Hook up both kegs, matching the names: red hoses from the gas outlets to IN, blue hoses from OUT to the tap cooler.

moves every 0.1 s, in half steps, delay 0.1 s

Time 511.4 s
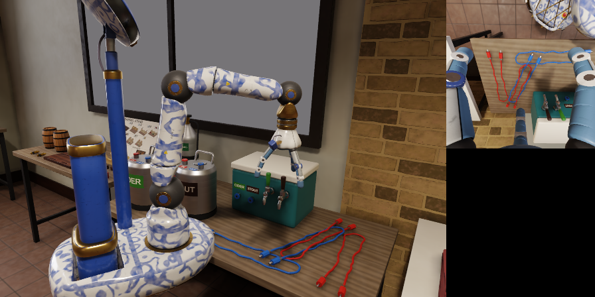C515 R551581481500600499457500590142t500418647i571541647m429541647e470514484

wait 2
R500502500e500492500
Re502482500
Re502472500
Re504466499
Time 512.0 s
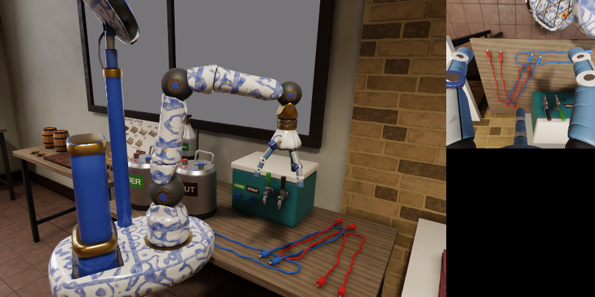C515 R551581481500600499457500590142t500418647i571541647m429541647e471512484

Re504462499
Re504462501
Re506464501
Re506466501
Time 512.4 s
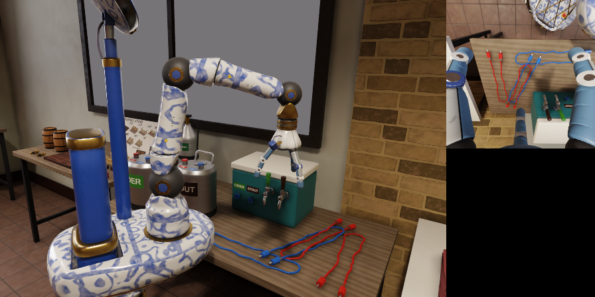C515 R551581481499600499457500590142t500418647i571541647m429541647e471504484

R500498500e506470499
Re504476499
hold
hold
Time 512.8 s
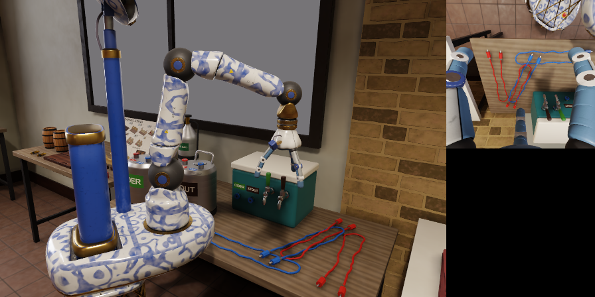C515 R551581482499600499457500590142t500418647i571541647m429541647e473498484

hold
hold
hold
R502492500498514500500t500505500i495497500m505497500
R504490499498530500500t500511500i491495500m509495500
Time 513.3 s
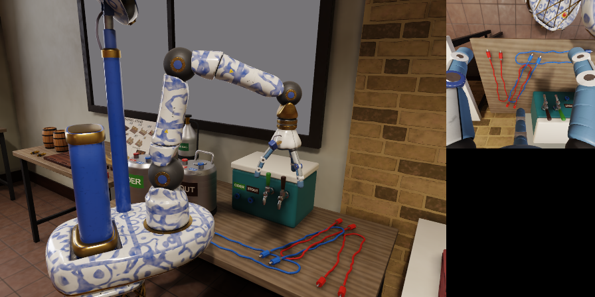C515 R551581482500600499457500590142t500418647i571541647m429541647e473498484

R516518499498546500500t500511500i490494500m510494500
R530554498496558499500t500509499i491495499m509495499
R543580500494564499500t500507500i491495500m509495500
R545588499495564497500t500505500i490494500m510495500
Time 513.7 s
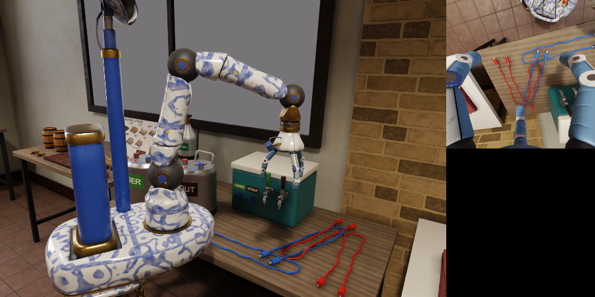C515 R554585481499600497486503599122t500431647i559534647m441534647e477499484

R545590499495564497500t500506500i490494500m510494500
R545590499495564495500t500507500i490494500m510494500
R547594503495564495500t500508500i490494500m510494500
R547592503495564495500t500508500i490494500m510494500
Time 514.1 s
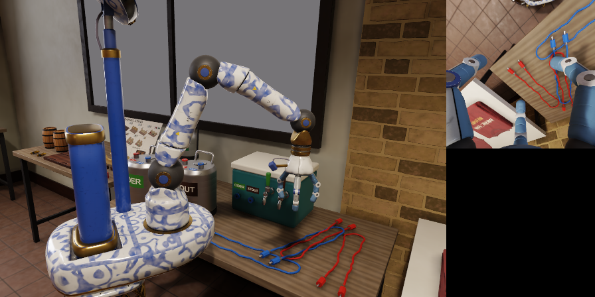C515 R564604481499600494533506594098t500439647i548527647m452528647e493504485

R550590505495564495500t500508500i490494500m510494500
R550588507495564495500t500508500i490494500m510494500
R551588509493566495500t500509500i489494500m511494500
R551588509493566495500t500510500i490495500m510494500
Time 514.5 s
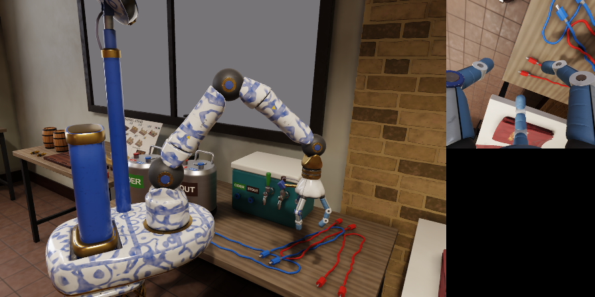C515 R574623482497600491572508569073t500449647i536520647m464521647e510514490

R551586509495564493500t500512500i495497500m505497500
R549584511495564493500t500512500i497498500m503498500
R549582511493564493500
R549580511493562493500t500510497i484491494m516491494
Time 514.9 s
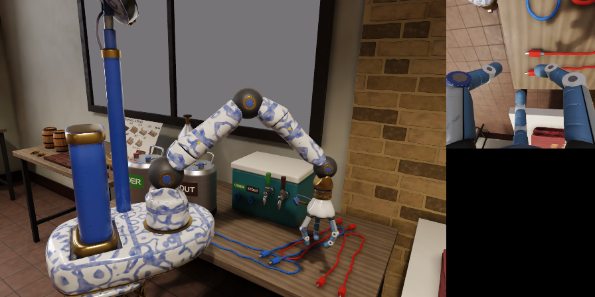C515 R584642484495599487596508527051t500463647i527516647m473516647e524529497

R545576510493564493500t500502500i499500500m501500500
R538570509493564493500t500507498i493496497m507496497
R528554507492560491500t500500501i507504502m493504502
R517540503492554491500
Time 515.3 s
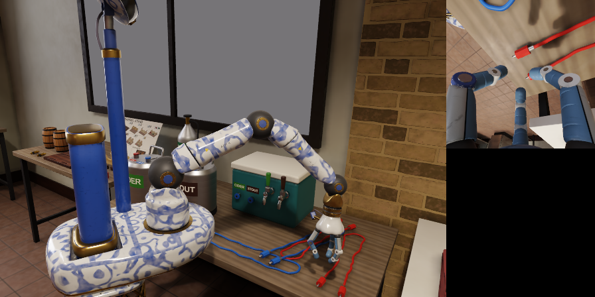C515 R594658486492598484598505481036t500470646i521512645m479512645e534547503

R508534500495542493500
R502532500497528494500
R500518500497514496500
R500506500
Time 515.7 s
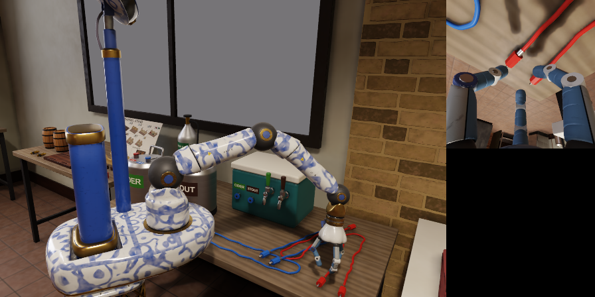C515 R596666486491598483587499451044t500470646i526515646m474515646e537556506

hold
hold
Rt500487500i491495500m509495500
Rt500485500i489494500m511494500
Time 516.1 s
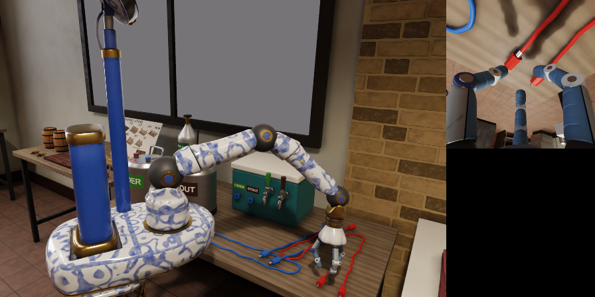C515 R596667486491598482586498449044t500470646i526515646m474515646e537557506

Rt500488500
Ri495497500m505497500
hold
hold
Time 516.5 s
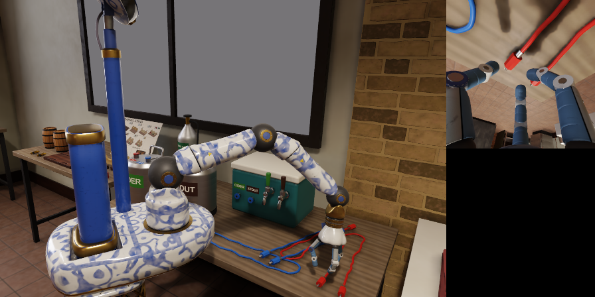C515 R596667486491598482586498449038t500456646i516509646m484509646e537556506

hold
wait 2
R499526496
R501550494
R501558494
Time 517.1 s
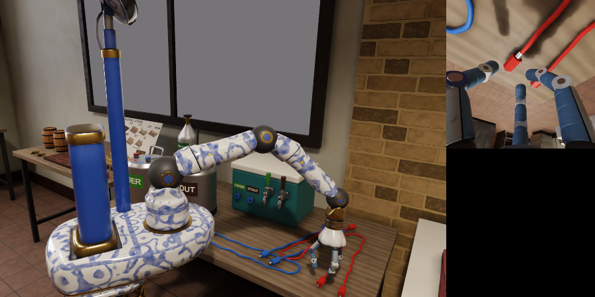C515 R596670485491598482586498449037t500455646i515509647m485509647e537558506

R501550496
R499536496
R502522498
hold
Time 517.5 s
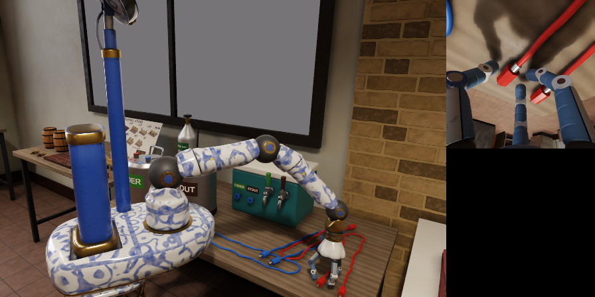C515 R596680484491598482586499449037t500455646i515509647m485509647e540566505

hold
hold
Rt500521500
Rt500520504
Rt500520503
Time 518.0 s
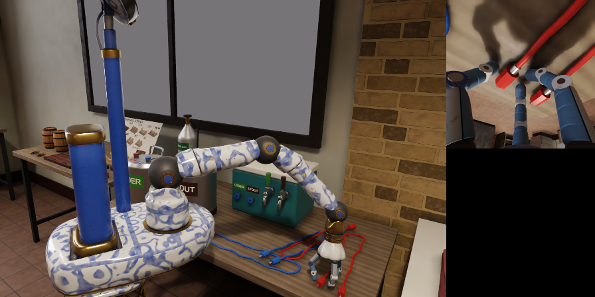C515 R596680484491598482586498449034t500460647i515509646m485509647e540567505

Rt500523499i501500501
Rt500525496
Rt500528493i500499500m501497500
Rt500532486i500496498m501491498
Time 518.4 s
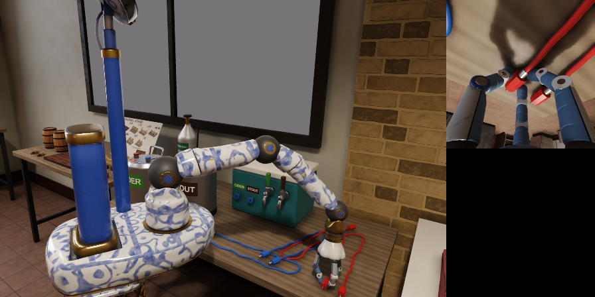C515 R596680485491598482586499449023t500481651i515511647m485513647e540566505

R502506498t500538477i499490497m501484496
Rt500537474i499484496m502476494
Rt500534475i499476495m506472492
Rt500532475i497473493m509470490
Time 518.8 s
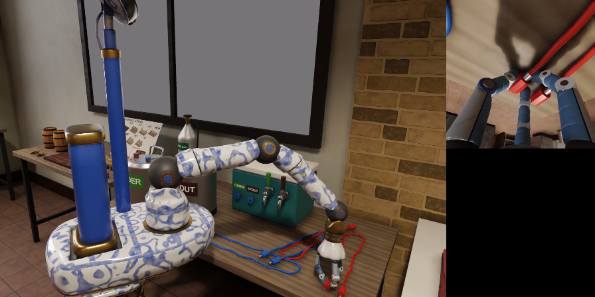C515 R596680484491598482586499449023t500489650i515517647m484519648e540567505

Rt500531475i494472492
hold
hold
R495476507503506504500
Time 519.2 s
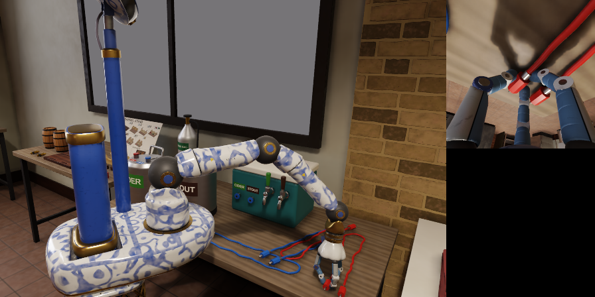C515 R596680484491598482586498449022t500486649i515513647m485516647e540567505

R492450514505514505500
R488430525512530510500
R483424536519546515500
R479430541524554518500
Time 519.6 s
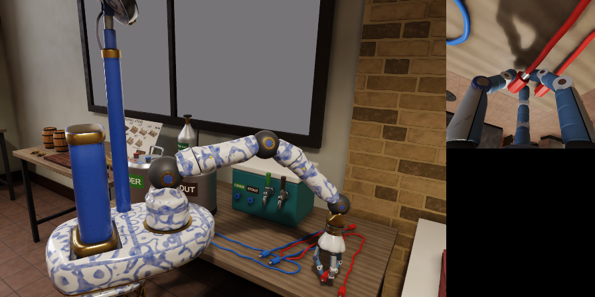C515 R595671487486598487580504440022t500485649i516512647m486516647e539561504

R475440541524556520500
R475448541524556520500
R477452539524556520500
R475456541526556519500
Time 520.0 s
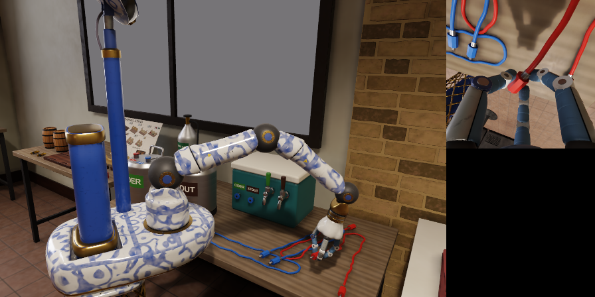C515 R590658497474596511549523416022t500485649i516512647m486516647e538554499

R475460539526558519500e492468479
R475462539524556520500
R475464539524556518500
R475468538522554518500
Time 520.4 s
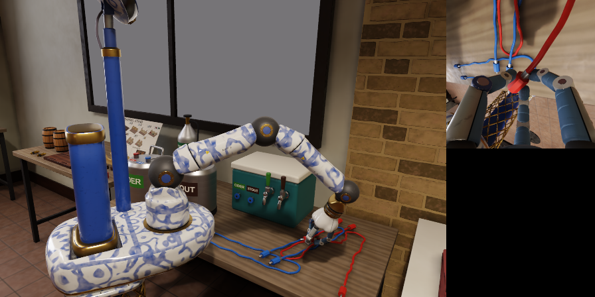C515 R584649506472588539509543410022t500485649i516512647m486516647e537548495

R476470533521548516500
R481476526517538513500
R486482521512528510500
R492490512507516505500
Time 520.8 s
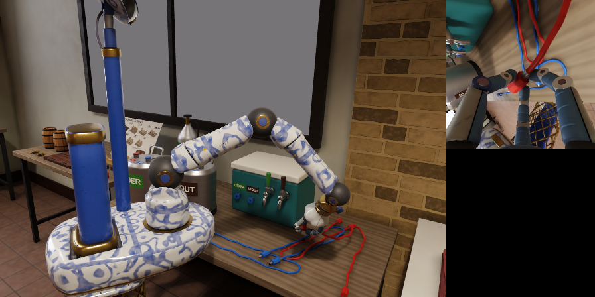C515 R580643514480578559473554420022t500485649i516512647m486516647e533540491

hold
hold
hold
hold
